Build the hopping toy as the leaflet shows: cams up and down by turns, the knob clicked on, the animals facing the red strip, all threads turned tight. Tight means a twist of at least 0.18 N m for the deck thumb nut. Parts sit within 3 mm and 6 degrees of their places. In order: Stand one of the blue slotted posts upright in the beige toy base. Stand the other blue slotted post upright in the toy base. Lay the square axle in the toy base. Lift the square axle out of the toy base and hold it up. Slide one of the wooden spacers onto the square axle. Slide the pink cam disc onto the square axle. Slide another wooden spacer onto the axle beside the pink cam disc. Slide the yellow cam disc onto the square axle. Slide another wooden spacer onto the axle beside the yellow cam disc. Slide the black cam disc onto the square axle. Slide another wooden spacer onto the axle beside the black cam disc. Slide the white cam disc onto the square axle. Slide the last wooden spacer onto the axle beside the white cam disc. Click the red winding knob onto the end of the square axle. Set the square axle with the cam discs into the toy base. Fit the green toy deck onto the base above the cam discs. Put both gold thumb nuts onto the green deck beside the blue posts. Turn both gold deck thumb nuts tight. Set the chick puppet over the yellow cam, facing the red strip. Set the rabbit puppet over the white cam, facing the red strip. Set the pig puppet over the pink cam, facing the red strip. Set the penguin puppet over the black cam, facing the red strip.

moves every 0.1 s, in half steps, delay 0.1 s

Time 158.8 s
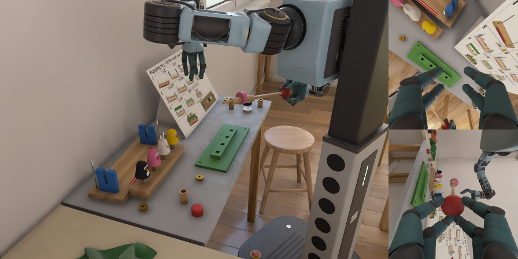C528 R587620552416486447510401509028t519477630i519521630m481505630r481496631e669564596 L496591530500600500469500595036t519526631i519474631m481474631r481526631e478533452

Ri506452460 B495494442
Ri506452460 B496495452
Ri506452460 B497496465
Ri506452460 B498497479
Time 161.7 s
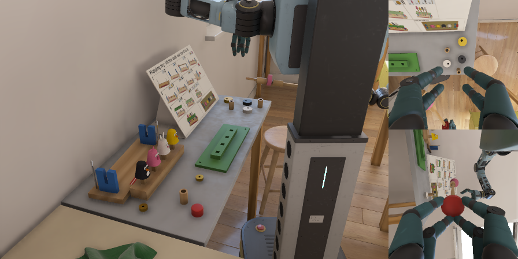C528 R627620554402486515514401501028t519477630i519521630m481505630r481496631e720564530 L545591598500600500540500592036t519526631i519474631m481474631r481526631e482533554

Ri506452461
Ri506452461
Ri506452461 L500500498t500503500i500496500m500496500r500504500
Ri506452461 L497512503500502500500t500507500i500493500m500493500r500507500
Ri506452461 L494528508500504500500m500493500
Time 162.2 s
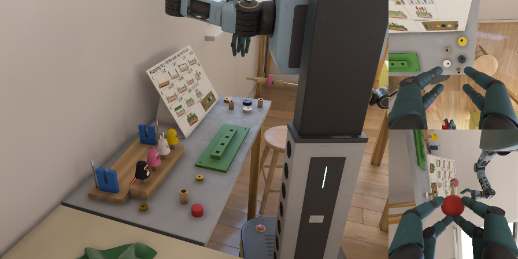C528 R627620554402486515514401501028t519477630i519521630m481505630r481496631e720564530 L545591598500600500540500592039t519528631i519472631m481473631r481528631e482533554

Ri506452461 L488558517500508500500
Ri506452461 L482586527500512500500
Ri506452461 L478608534500516500500
Ri506452461 L475620539502516500500
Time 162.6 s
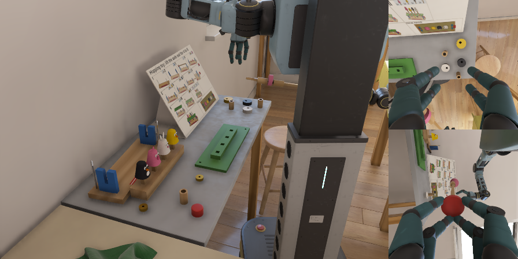C528 R627620554402486515514401501028t519477630i519521630m481505630r481496631e720564530 L543602602500600500545500590049t519533631i519467631m481467631r481532631e482536556

Ri506452461 L475624541502518500500
Ri506452461 L473626540502518500500e522534530
Ri506452461 L475622539502518500500
Ri506452461 L475618539504516501500
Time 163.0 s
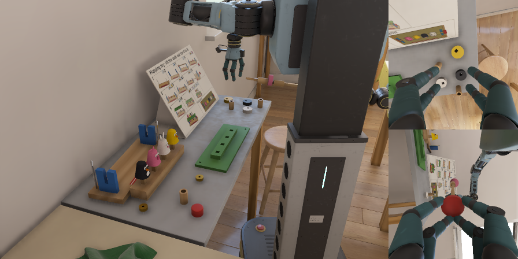C528 R627620554402486515514401501028t519477630i519521630m481505630r481496631e720564530 L538624609500600499554501584049t519533631i519467631m481467631r481533631e485543560

Ri506452461 L479596532504514501500
Ri506452461 L483572523504510499500
Ri506452461 L491540513502506500500
Ri506452461 L495518505
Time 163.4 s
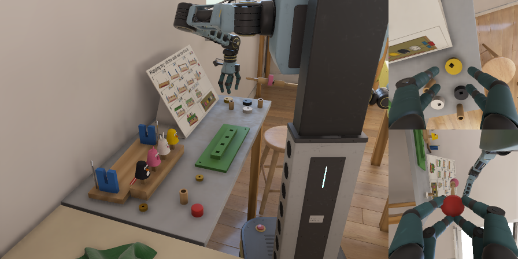C528 R627620555402486515514401501028t519477630i519521630m481505630r481496631e720564530 L535640615500600500560500580049t519533631i519467631m481467631r481533631e489549564

Ri506452461
Ri506452461
Ri506452461
Ri506452461
Ri506452461
Ri506452461
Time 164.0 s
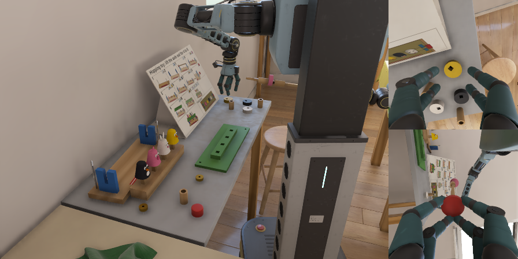C528 R627620554402486515514401501028t519477630i519521630m481505630r481496631e720564530 L535642616500600500561500579049t519533631i519467631m481467631r481533631e490550565

Ri506452461
Ri506452461
Ri506452461
Ri506452461 L500500498
Ri506452461 L500508498
Ri506452461 L500522498
Ri506452461 L499536496
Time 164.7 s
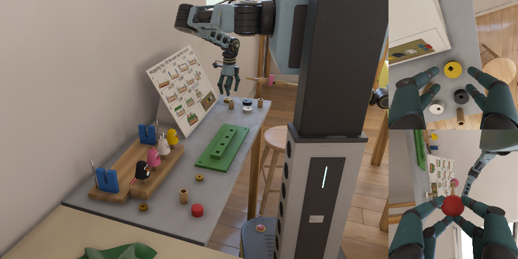C528 R627620554402486515514401501028t519477630i519521630m481505630r481496631e720564530 L535642616500600500561500579049t519533631i519467631m481467631r481533631e490550565

Ri506452461 L499548496
Ri506452461 L500546498
Ri506452461 L500542498
Ri506452461 L500526498
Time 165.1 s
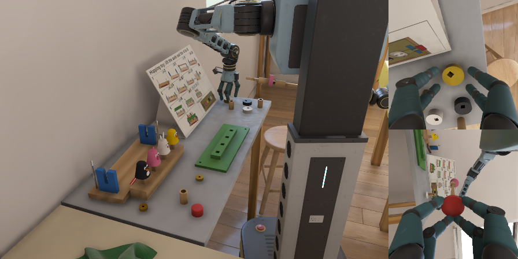C528 R627620555402486515514401501028t519477630i519521630m481505630r481496631e720564530 L535650615500600500561500579049t519533631i519467631m481467631r481533631e492554566

Ri506452461 L500514498
Ri506452461
Ri506452461 L500500498t500496500i500504500m500503500r500497500
Ri506452461 Lt500488500i500512500m500512500r500488500
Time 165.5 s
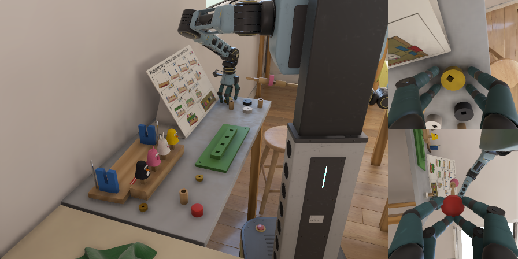C528 R627620554402486515514401501028t519477630i519521630m481505630r481496631e720564530 L535653615500600500561500579049t519533631i519467631m481467631r481533631e493555567

Ri506452461 Lt500488500i500512500
Ri506452461 Lt500496500i500507500m500508500r500493500
Ri506452461 Lt500496499i500507499m500506499r500494499
Ri506452461 Lt500491497i500513496m500513496r500487496
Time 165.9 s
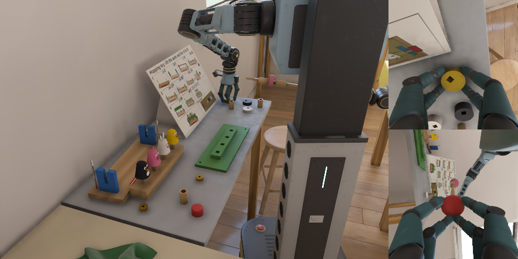C528 R627620554402486515514401501028t519477630i519521630m481505630r481496631e720564530 L535653615500600500561500579029t519523631i519478631m481477631r481523631e493555567

Ri506452461 Lt500488496i500517494m500516494r500483494
Ri506452461 Lm500515495
Ri506452461
Ri506452461 Lt499494499i500512496m500510497r500489497
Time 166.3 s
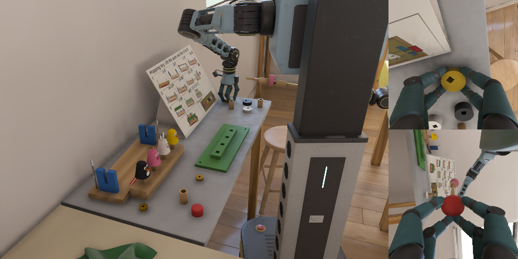C528 R627620554402486515514401501028t519477630i519521630m481505630r481496631e720564530 L535653615500600500561500579023t519520630i519480630m481480630r481520630e493555567

Ri506452461
Ri506452461
Ri506452461 L500498498t499493498
R506504499502504501500i506452461 L500490498
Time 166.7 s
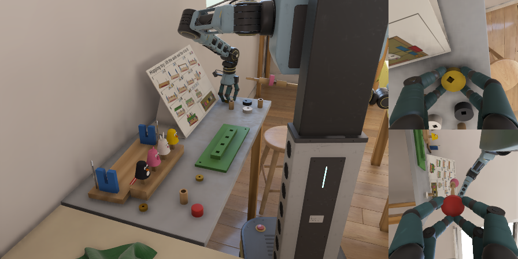C528 R627620554402486515514401501028t519477630i519521630m481505630r481496631e720564530 L535653615500600500561500579024t519520631i519480630m481480630r481520630e493555567

R512510499502510501500i506452461 L500476498
R526522498505520503500i506452461 L503456497
R536532497508528506500i506452461 L507436496500496498500
R544540495510534508500i506452461 L515434494488470486500
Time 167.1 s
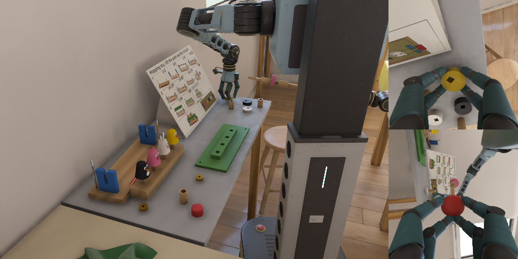C528 R630622555404485522515401498028t519477630i519521630m481505630r481496631e720565529 L535648615500600500561500579024t519520631i519480630m481480630r481520630e492554566

R549542496512536507500i506452461 L525440492475438473500t499492497i500514495m500512496r500486495
R549542498512538505500i506452461 L532450490460414465500t499490496i500516494m500514495r500484494e495496495
R547542498509538504500i507452461 L538456488451404463500t499489496i500518493m500516494r500483493
R539534498507534504500i507452461 L540456488442404467500
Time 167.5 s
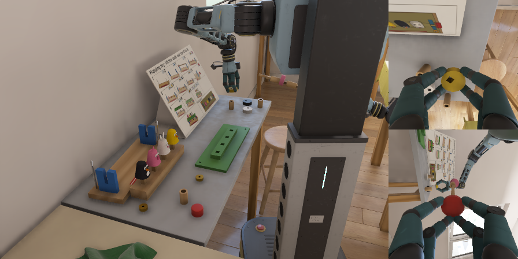C528 R639630555411479541517402488028t519477630i519521630m481505630r481496631e718571527 L540638614518598488528507596023t519519630i519480630m481480630r481520630e490551564

R529526499505526503500i507452461 L542458487435406471500r500483494
R516514498i507452461 L544458487430410474500
Ri507452461 L544460487423416480500
R501502498i507452461 L544460487418422484500
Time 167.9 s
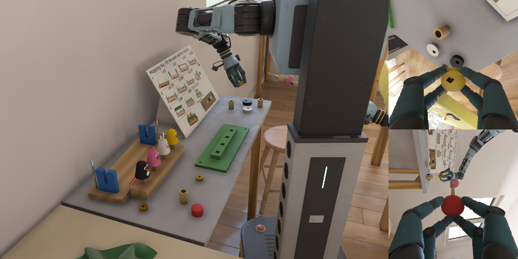C528 R644634556418477553517403483028t519477630i519521630m481505630r481496631e716576526 L548630611546584470478543587023t519519630i519480630m481480630r481520630e490553565

Ri507452461 L544460487410428488500
Ri507452461 L544460487405434491500
Ri507452461 L544460487402440494500
Ri507452461 L544462485398448497500
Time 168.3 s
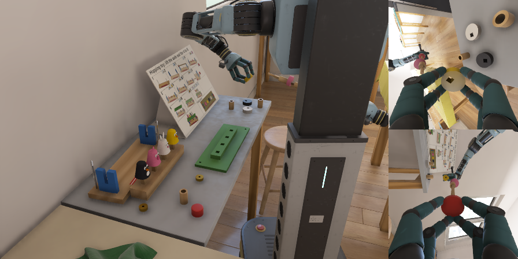C528 R644634555418477553517403483028t519477630i519521630m481505630r481496631e716576526 L556623609568559456453581536023t519519630i519480630m481480630r481520630e495557568

Ri507452461 L544464485399456499500e538526521
Ri507452461 L536470487414470501500e535522516
Ri507452461 L526478489435480502500
Ri507452461 L515488492461490500500
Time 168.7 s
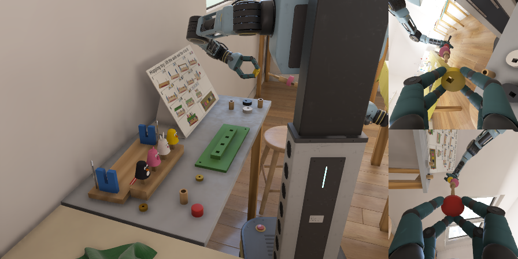C528 R644634555418477553517403483028t519477630i519521630m481505630r481496631e716576526 L564616607580530449452584475023t519519630i519480630m481480630r481520630e500562571

Ri507452461 L507494494
Ri507452461
Ri507452461
Ri507452461
Ri507452461
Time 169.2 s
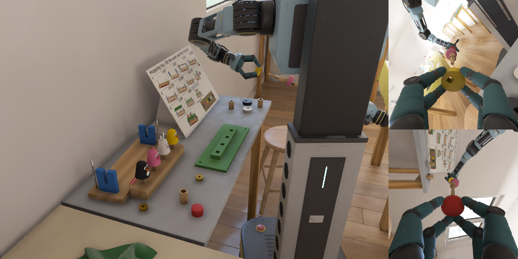C528 R644634555418477553517403483028t519477630i519521630m481505630r481496631e716576526 L565615606582524448453580463023t519519630i519480630m481480630r481520630e502564571

Ri507452461
Ri507452461
Ri507452461
Ri507452461
Ri507452461
Ri507452461
Ri507452461
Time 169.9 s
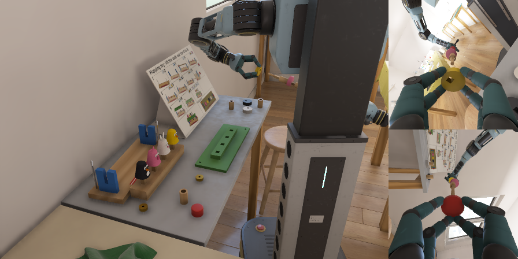C528 R644634555418477553517403483028t519477630i519521630m481505630r481496631e716576526 L565615606582524448453581463023t519519630i519480630m481480630r481520630e502564571

Ri507452461
Ri507452461 L502500493
Ri507452461 L509500487
Ri507452461 L519502477
Ri507452461 L527504466501500498500
Ri507452461 L528506464
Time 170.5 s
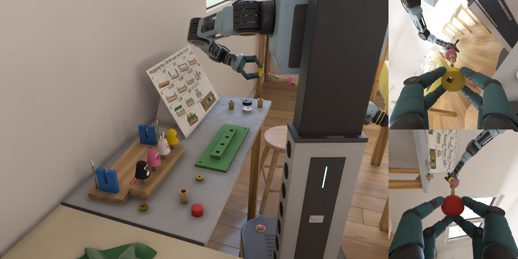C528 R644634555418477553517403483028t519477630i519521630m481505630r481496631e716576526 L568615604582524448454581463023t519519630i519480630m481480630r481520630e501564570

Ri507452461 L527506468
Ri507452461 L525506475
Ri507452461 L522506482
Ri507452461 L526506481
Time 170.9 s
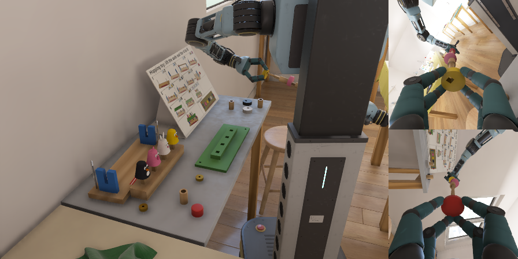C528 R644634555418477553517403483028t519477630i519521630m481505630r481496631e716576526 L572617599582523448454581464023t519519630i519480630m481480630r481520630e499564569

Ri507452461 L535508475
Ri507452461 L540510471t499493498i500513495m500512496r500489496
Ri507452461 L542512469t499494499i500512496m500511497r500490497
Ri507452461 L535510475
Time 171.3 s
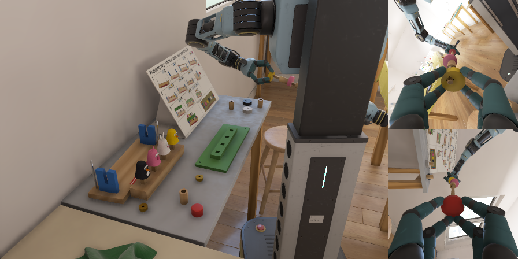C528 R644634555418477553517403483028t519477630i519521630m481505630r481496631e716576526 L579618595582523448454581464023t519520630i519480630m481480630r481520630e499565569

Ri507452461 L526506481
Ri507452461 L514502488
Ri507452461
Ri507452461
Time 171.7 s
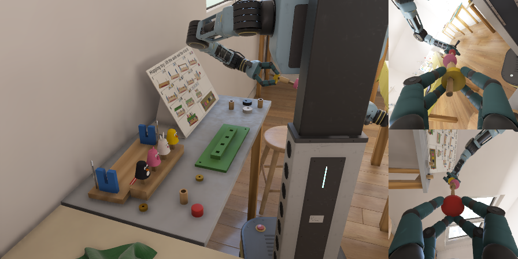C528 R644634555418477553517403483028t519477630i519521630m481505630r481496631e716576526 L583620592582523448454581464024t519520631i519480630m481480630r481520630e500566569

Ri507452461
Ri507452461
Ri507452461
Ri507452461
Ri507452461
Rt499533483i507452461 L498500500
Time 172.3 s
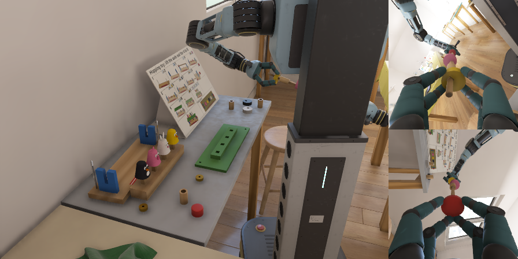C528 R644634555418477553517403483028t519477630i519521630m481505630r481496631e716576526 L583620592582523448454581464024t519520631i519480630m481480630r481520630e500566569

Ri507452461
Ri507452461
Ri507452461
Ri507452461
Ri507452461
Ri507452461 Lt500496499i500507498m500506498r500493498
Ri507452461 Lt500499500i500501500m500501500r500499500
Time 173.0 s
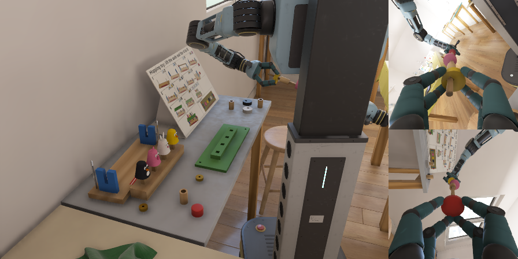C528 R644634555418477553517403483028t519477630i519521630m481505630r481496631e716576526 L583620593582523448454581464024t519520631i519480630m481480630r481520630e500566569

Ri507452461 Lt500502500i500498500m500498500r500502500
Ri507452461 Lt500504500i500496500m500496500r500504500
Ri507452461 Lt500508500i500492500m500492500r500508500
Ri507452461 Lt499512500i500488500m500488500r500512500
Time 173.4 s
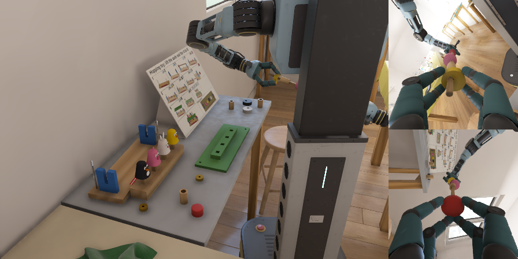C528 R644634555418477553517403483028t519477630i519521630m481505630r481496631e716576526 L583620593582523448454581464030t519524631i519477631m481477630r481524631e500566569

Ri507452461 Lt499509500i500491500m500491500r500508500
Ri507452461 Lt500504500i500495500
Ri507452461
R500498498502502501500i507452461
Ri507452461 L496498499
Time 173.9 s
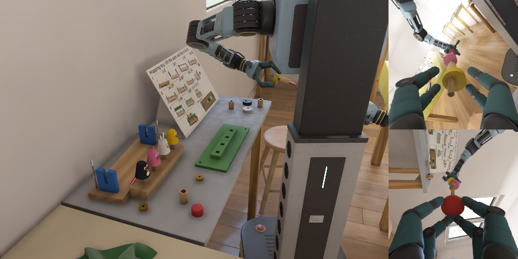C528 R644634555418477553517403483028t519477630i519521630m481505630r481496631e716576526 L583620593582523448454581464049t519533631i519467631m481467630r481533631e500566569

Ri507452461 L490496502
R498498499500500500500i507452461 L476492512
Ri507452461 L457486525
Ri507452461 L440486534508500500500t500495500i500505500m500504500r500495500
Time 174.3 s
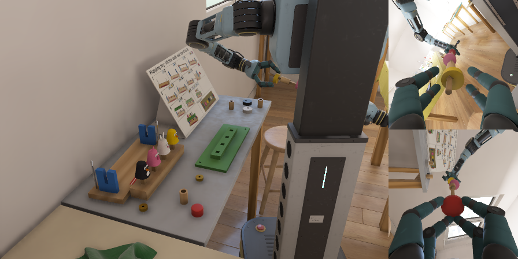C528 R644634555419476553517403482028t519477630i519521630m481505630r481496631e716576525 L581619593582523448454581464049t519533631i519467631m481467630r481533631e500566568

Ri507452461 L428490533523504500500
Ri507452461 L425502523546510501500t500495500i500505500m500504500
R500500498i507452461 L427514506575520502500t500497500i500504500m500504500r500496500
Ri507452461 L433526494596532505500t500498500i500504500
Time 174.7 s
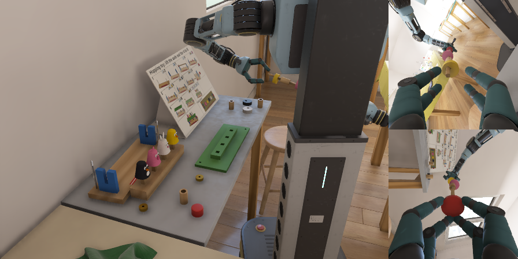C528 R644634555419477553516403483028t519477630i519521630m481505630r481496631e716576525 L570618599581530450453585475040t519528631i519471631m481470631r481529631e496563567

Ri507452461 L434532486607542506500i500502500m500501500e444456458
Ri507452461 L436534485608552510500t500496499i500505499m500504499r500495499
Ri507452461 L438536483603560515500t500499500i500499500m500501500r500500501
Ri507452461 L440536484598566519500i500499500r500501500
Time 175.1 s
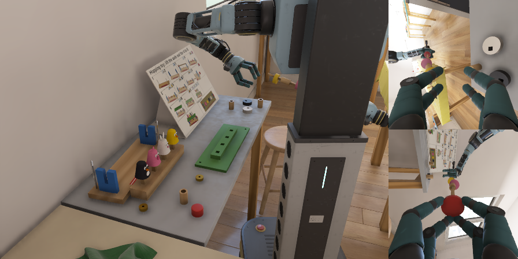C528 R644634555419477553516403482028t519477630i519521630m481505630r481496631e716576526 L558624598569561461452579538034t519526631i519475631m481473630r481525631e487556560

Ri507452461 L440538484593572524500m500500501
Ri507452461 L440538484585578528500r500501500
Ri507452461 L440536484579582534500
Ri507452461 L445534485567578535500
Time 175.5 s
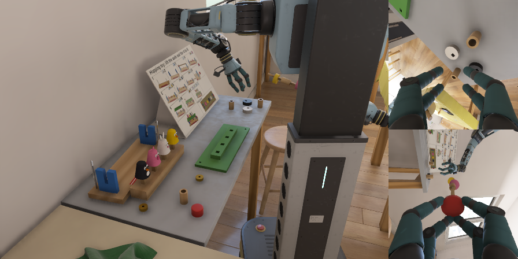C528 R644634555419477553516403482028t519477630i519521630m481505630r481496631e716576526 L547632595546587479473536589035t519525631i519474631m481474631r481526631e480551552

Ri507452461 L458526488549564531500
Ri507452461 L471518491531544523500
Ri507452461 L484508496516524513500
Ri507452461
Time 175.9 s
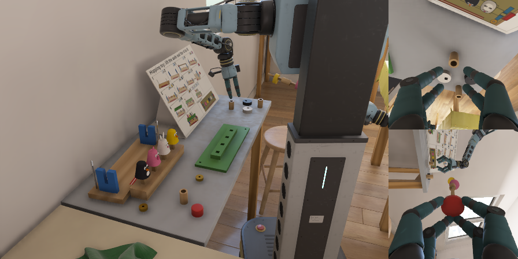C528 R644634555419477553516403482028t519477630i519521630m481505630r481496631e716576526 L538637594523597496509502600035t519525631i519474631m481474631r481526631e477550547

Ri507452461
Ri507452461 L500500498
Ri507452461
Ri507452461
Ri507452461
Ri507452461
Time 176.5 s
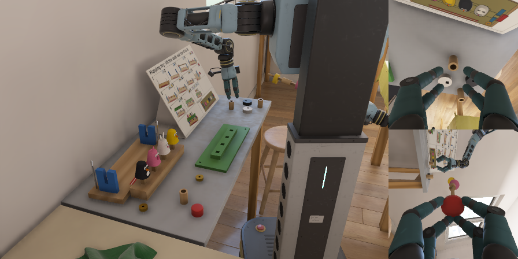C528 R644634555419477553516403482028t519477630i519521630m481505630r481496631e716576526 L537638594521598497513500599035t519525631i519474631m481474631r481526631e477550546

Ri507452461
Ri507452461
Ri507452461
Ri507452461 L501504498
Ri507452461 L503514497
Ri507452461 L507528496
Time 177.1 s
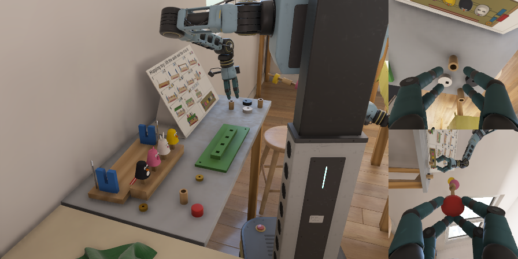C528 R644634555419477553516403482028t519477630i519521630m481505630r481496631e716576526 L537638593521598497513500599035t519525631i519474631m481474631r481526631e477550547

Ri507452461 L510542498
Ri507452461 L512548497e517514527
Ri507452461 L512546497e517514525
Ri507452461 L507534496500498502500t500495500i500509500m500505500r500491500e513510519
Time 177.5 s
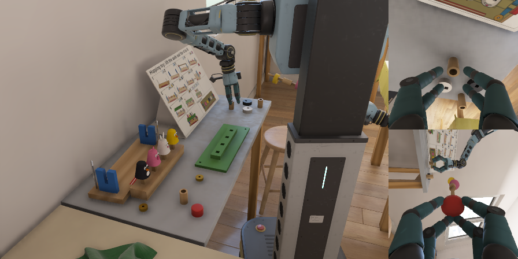C528 R644634555419477553516403483028t519477630i519521630m481505630r481496631e716576526 L539645593521598497513500599035t519525631i519474631m481474631r481526631e479552550

Ri507452461 L505520497i500510500r500490500
Ri507452461 L501508498t500495500i500504500m500505500r500495500
Ri507452461 Lt500495500i500504500m500505500r500496500
Ri507452461 Lt500495500m500505500
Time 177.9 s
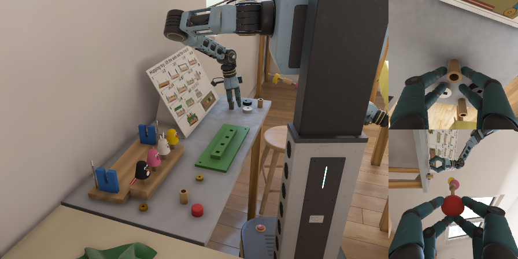C528 R644634555419477553516403482028t519477630i519521630m481505630r481496631e716576525 L540649593520598497513500599023t519520631i519481631m481479631r481519631e481554552

Ri507452461 Lt500499499m500502499r500498499
Ri507452461 Lt500497499i500508498m500505498r500494498
Ri507452461 Li500509497m500506498r500493498
Ri507452461 L500494498t500494498i500509497m500506498r500493498
